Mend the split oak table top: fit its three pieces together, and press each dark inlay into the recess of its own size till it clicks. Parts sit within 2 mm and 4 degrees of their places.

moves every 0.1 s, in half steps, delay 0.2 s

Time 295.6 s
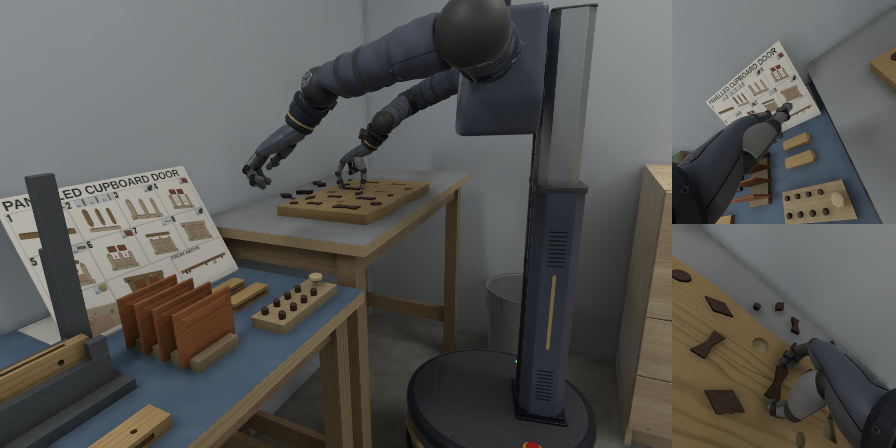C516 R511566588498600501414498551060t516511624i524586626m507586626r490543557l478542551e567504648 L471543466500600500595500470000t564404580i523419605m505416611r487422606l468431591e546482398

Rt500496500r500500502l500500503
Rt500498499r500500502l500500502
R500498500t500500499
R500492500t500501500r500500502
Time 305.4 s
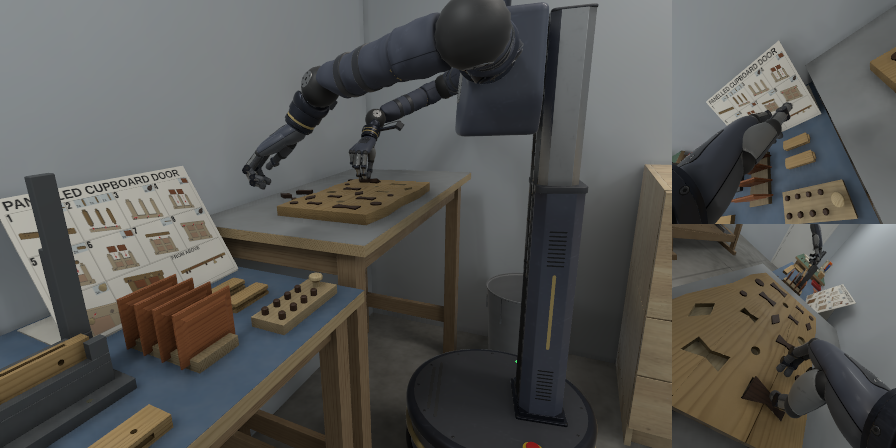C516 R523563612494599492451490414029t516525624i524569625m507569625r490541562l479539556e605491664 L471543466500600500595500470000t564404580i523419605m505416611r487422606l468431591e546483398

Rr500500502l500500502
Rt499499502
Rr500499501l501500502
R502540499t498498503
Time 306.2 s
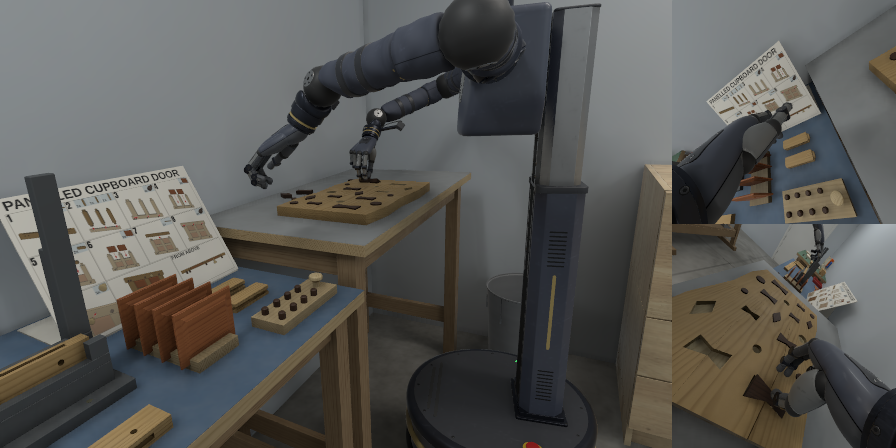C516 R524563612494600494450492414027t515527624i524569625m507569625r490540566l479539560e605491664 L471543466499600500595501470000t564404580i523419605m505416611r487422606l468431591e546483398

R500488500496500501500
R500478500
R502482499t500500499
R502492499t501501499
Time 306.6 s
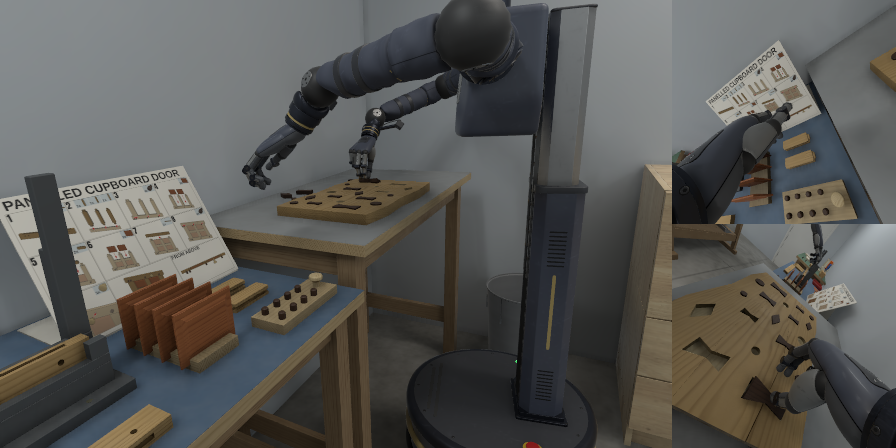C516 R524561612495600492451490414030t514524626i524569625m507569625r490540566l479539560e605491664 L470543466500600500595500470000t564404580i523419605m505416611r487422606l468431591e546483398

Rt501501499
Rt501501499
R501502502
R507510503
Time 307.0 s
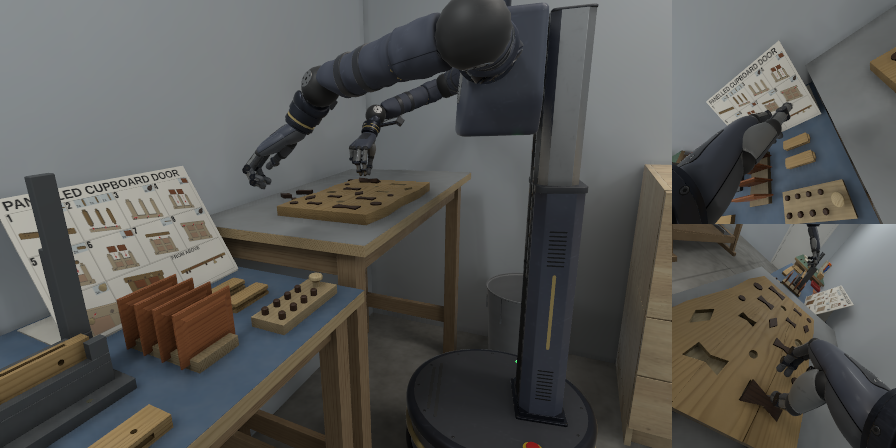C516 R524559612495599491451490414029t514525625i524569625m507569625r490540566l479539560e606490664 L471543466500600500595500470000t564404580i523419605m505416611r487422606l468431591e546483398

R511518502
R508518502
R503514501
R500510500e496494501
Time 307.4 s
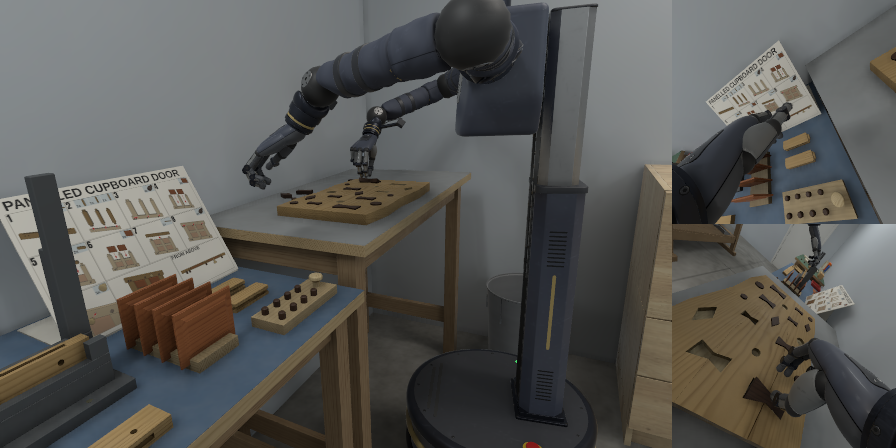C516 R525561612495599491450490414028t515525624i524569625m507569625r490540566l479539560e607491664 L471543466500600500595500470000t564404580i523419605m505416611r487422606l468431591e546483398

R499506498e496494501
R497502495
R497502492
R495502492
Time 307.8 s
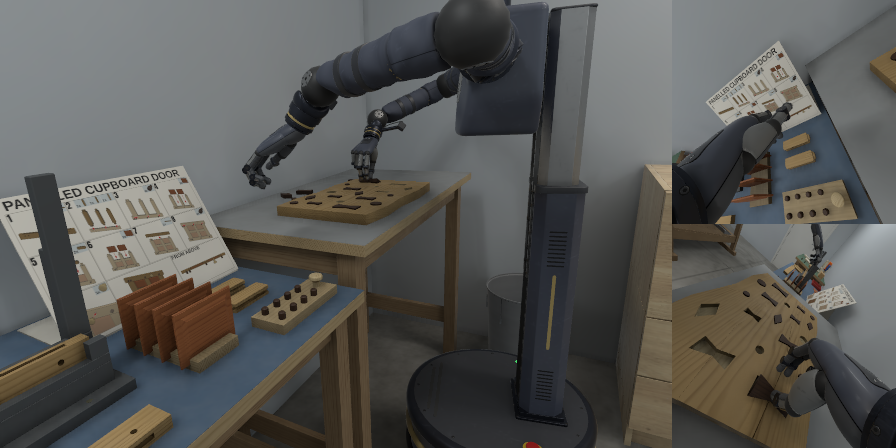C516 R525563612495599491450489414029t515525624i524569625m507569625r490540566l479539560e607490664 L470543466500600500595500470000t564404580i523419605m505416611r487422606l468431591e546482398

R495500492
R495500492t501505500
R495500489
R494500487t500508499
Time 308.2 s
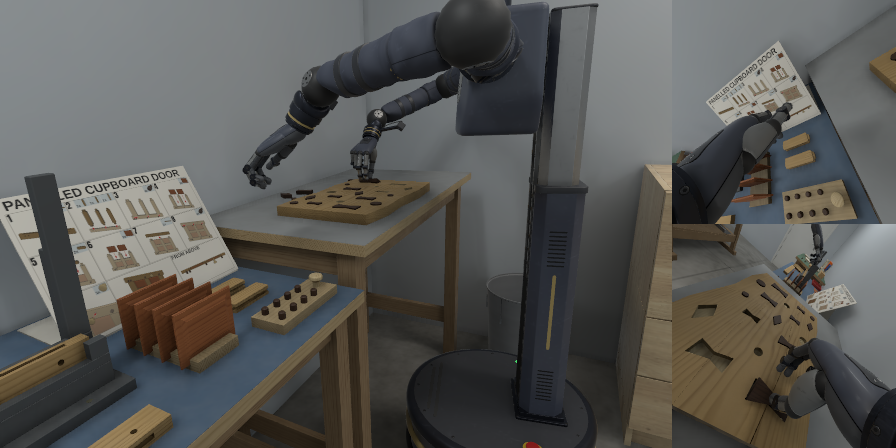C516 R525563611495599491450490414033t515521625i524569625m507569625r490540566l479539560e605490664 L471543466500600500595500470000t564404580i523419605m505416611r487422606l468431591e546482398

R495502489t500511498
R496502491t500513498
Rt500514498
Rt500515498
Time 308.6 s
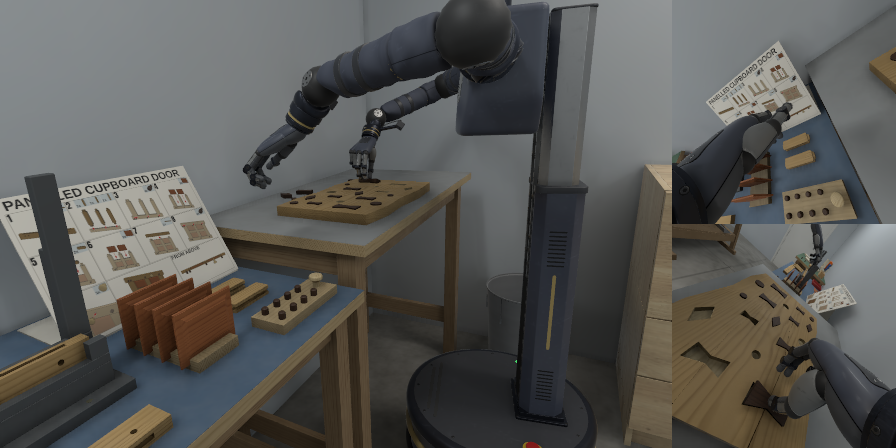C516 R524562610495600492450490414036t515517625i524569625m507569625r490540566l479539560e604490664 L471543466500600500595500470000t564404580i523419605m505416611r487422606l468431591e546482398

Rt500514497
hold
hold
Rt501500500
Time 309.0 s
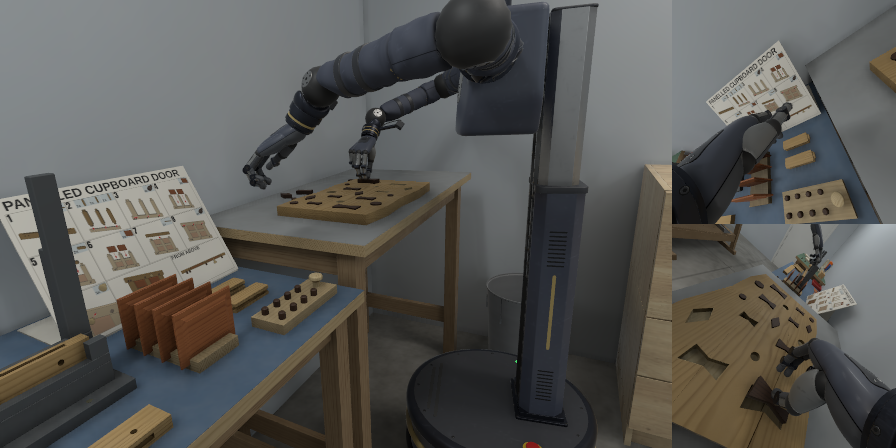C516 R523562609495600492450490414024t515530624i524569625m507569625r490540566l479539560e604490664 L471543466500600500595500470000t564404580i523419605m505416611r487422606l468431591e546482398

Rt500494501i500504500m500504500
R501500502t500491502
R502496503t501489502
R502494503t500489502
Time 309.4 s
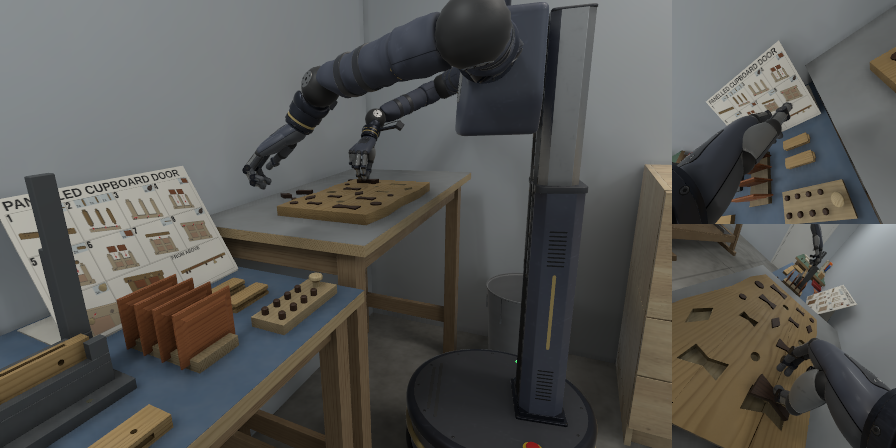C516 R523562609495599491451490414023t515532622i524571625m507571625r490540566l479539560e604491664 L471543466500600500595500470000t564404580i523419605m505416611r487422606l468431591e546482398

R502494503t500490501
R503488505500504500500t500496501
R504482509502508499500t500499500
R507484514505514497500t500501500
